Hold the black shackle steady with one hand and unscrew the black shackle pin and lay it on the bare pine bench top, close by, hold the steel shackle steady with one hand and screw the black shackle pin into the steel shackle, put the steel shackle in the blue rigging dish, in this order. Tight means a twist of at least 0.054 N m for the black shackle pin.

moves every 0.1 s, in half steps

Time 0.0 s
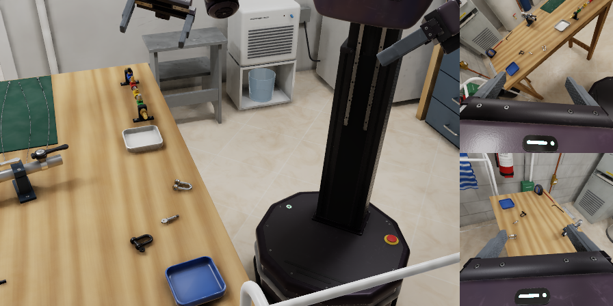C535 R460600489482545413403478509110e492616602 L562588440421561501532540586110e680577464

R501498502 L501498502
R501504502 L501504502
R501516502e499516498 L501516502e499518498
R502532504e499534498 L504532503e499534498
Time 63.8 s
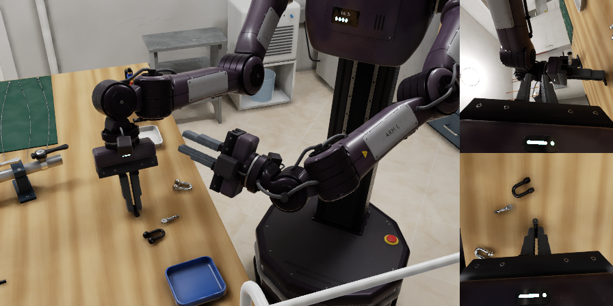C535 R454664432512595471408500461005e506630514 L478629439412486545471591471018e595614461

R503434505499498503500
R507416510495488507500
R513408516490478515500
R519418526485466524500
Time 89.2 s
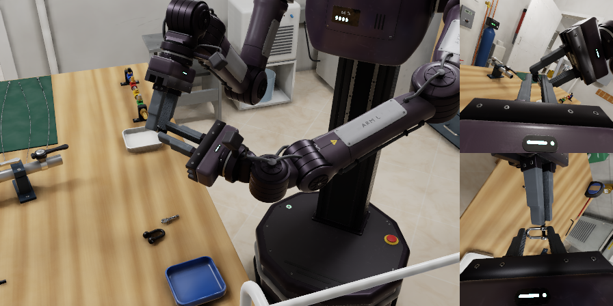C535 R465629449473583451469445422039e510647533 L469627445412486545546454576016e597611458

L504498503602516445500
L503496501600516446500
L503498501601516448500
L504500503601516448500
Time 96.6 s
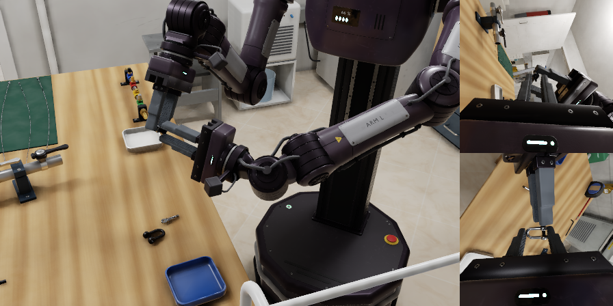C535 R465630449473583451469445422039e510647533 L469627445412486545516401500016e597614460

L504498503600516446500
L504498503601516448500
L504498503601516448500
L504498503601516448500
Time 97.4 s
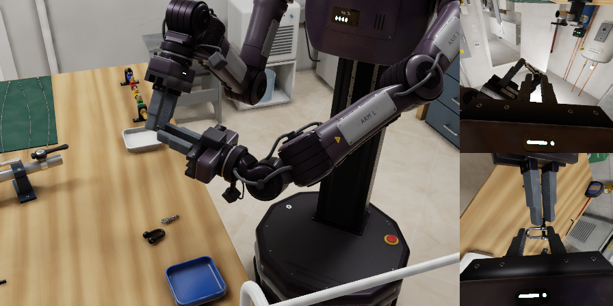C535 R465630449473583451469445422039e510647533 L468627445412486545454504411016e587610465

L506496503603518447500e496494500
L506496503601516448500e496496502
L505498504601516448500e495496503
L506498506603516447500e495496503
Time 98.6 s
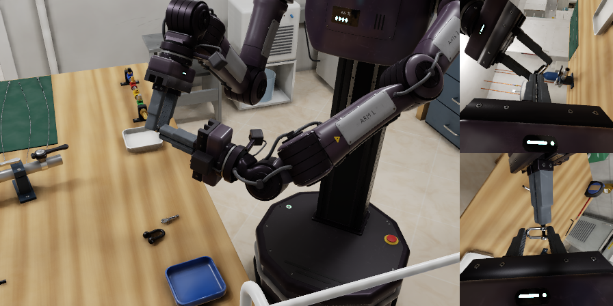C535 R465629449473583451469445423039e510647533 L468627445412486545486599504002e587610464

L506496503416486543500
L506496503400484551500
L506496503399484552500
L505496504397484553500
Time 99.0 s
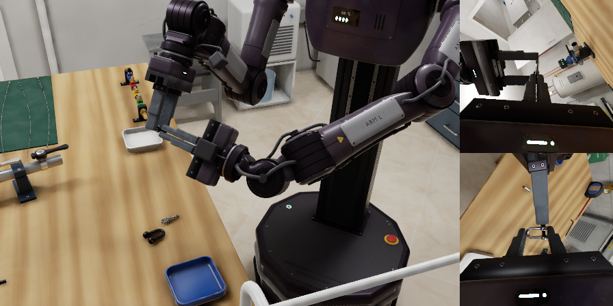C535 R465629449473583451469445422039e510647533 L469627445412486545461575446002e593614462

L504496503397486553500
L504496503397486553500
L504496503398484555500
L505498504398484555500
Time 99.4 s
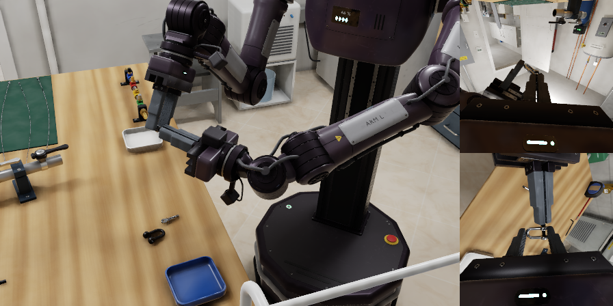C535 R465629449473583451469445422039e510647533 L468627445412486545457485411002e596613460

L505496504399484552500
L504496503399484552500
L504496503398484555500
L504496503398484555500
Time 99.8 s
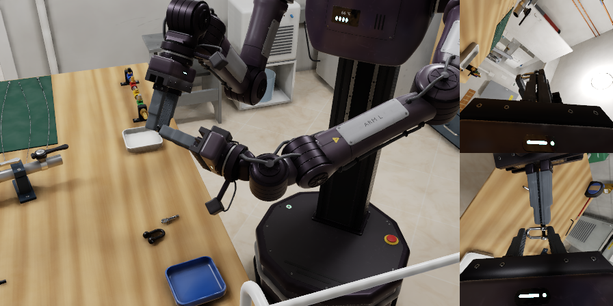C535 R465629449473583452469445422039e510647533 L468627445411486544488414450002e597612458

L504496503397486553500
L504496503397486553500
L505496504397484553500e471496518
L505496504397484553500
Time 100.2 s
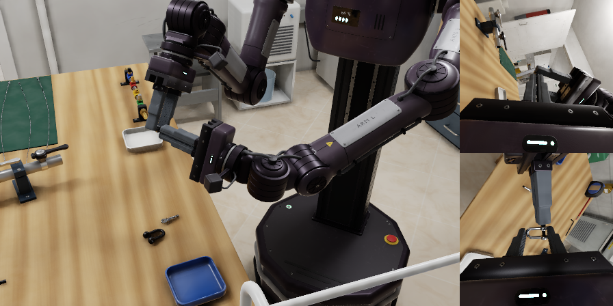C535 R465630449473583452469445422039e510647533 L468627445411487545528408527002e594610459

L504496503398484555500
L504496503400486554500
L505496504399484552500
L505496504397484553500e484508520
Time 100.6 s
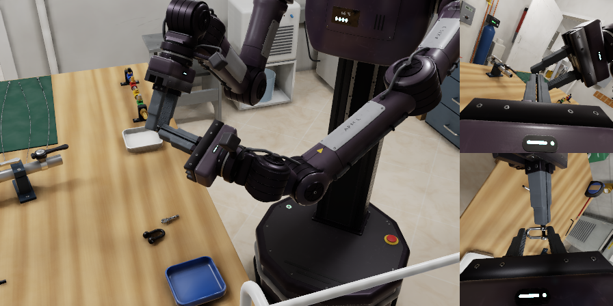C535 R465630449473583451469445422039e510647533 L468627445412486545547471583002e587611465

L506496503397484553500e493504508
L506496503398484555500e497504506
L506496503398484555500e497506506
L506496503397484553500e496504505
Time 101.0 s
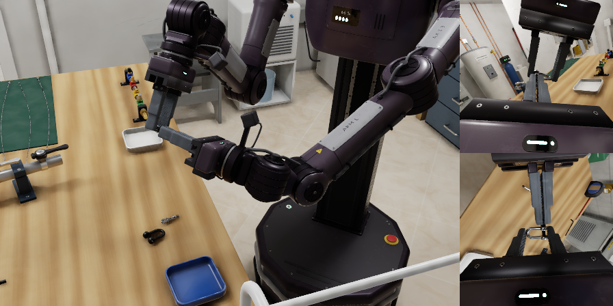C535 R465629449473583451469445422039e510647533 L468627445412486545530556577002e587611466

L505496504397484553500e496502505
L505494504397484553500e492504511
L507496505404486549514e486508517
L507496505440492532500e490508515
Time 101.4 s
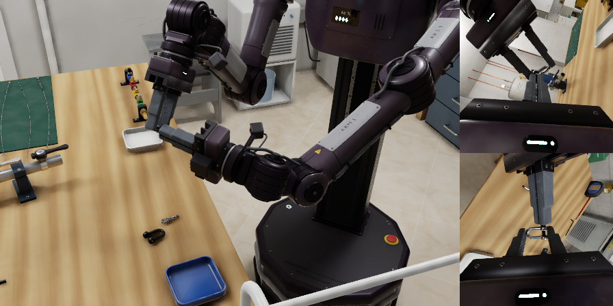C535 R465630449473583451469445423039e510647533 L468627445412487545493599515002e585612467

hold
hold
L506496503500500500500
hold
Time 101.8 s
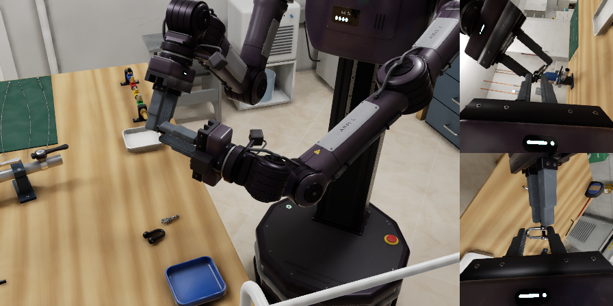C535 R465630449473583451469445422039e510647533 L468627445412486545487599506016e585612468

hold
L505496504
hold
hold
L506496503544506476500
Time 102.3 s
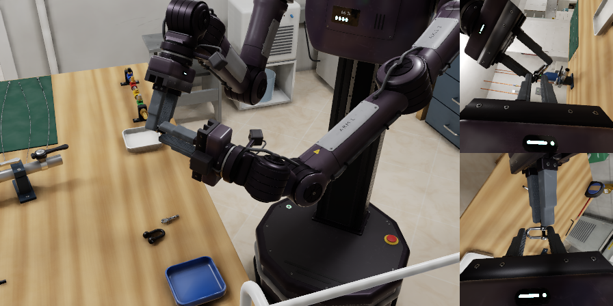C535 R465630449473583451469445422039e510647533 L468627445412486545490599511016e585612468

L506496503586514454500
L506496503601516448500
L505496504603516447500
L506496503603516447500
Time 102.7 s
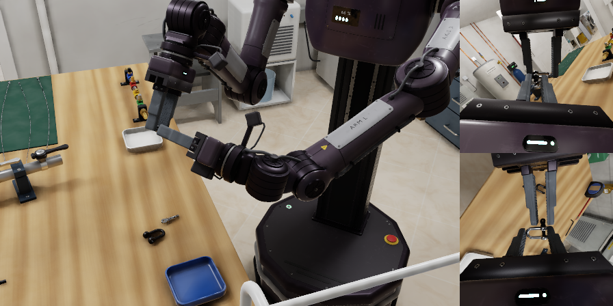C535 R465629449473583451469445422039e510647533 L468627445412486545529559576016e591610461

L505496502601516448500
L504498503601516448500
L504498503600516446500
L505498502600516446500
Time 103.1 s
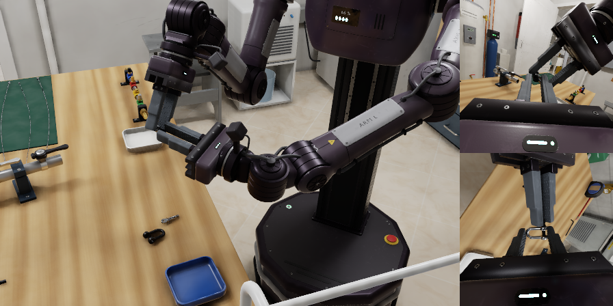C535 R465629449473583451469445422039e510647533 L468627445412486545547475584016e596611459

L504498503603516447500
L504498503603516447500
L504498503601516448500
L505498502600516446500
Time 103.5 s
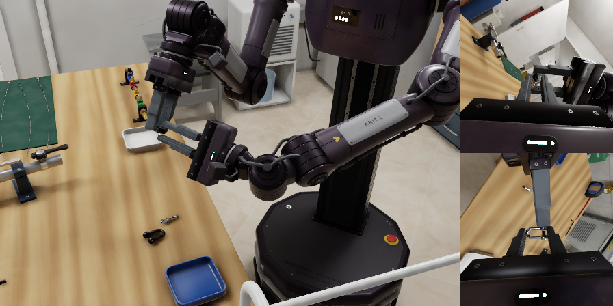C535 R465630449473583451469445422039e510647533 L469627445412486545530409530016e597613459

L503498501600516446500
L503498501601516448500
L504498503603516447500
L505498504600516446500
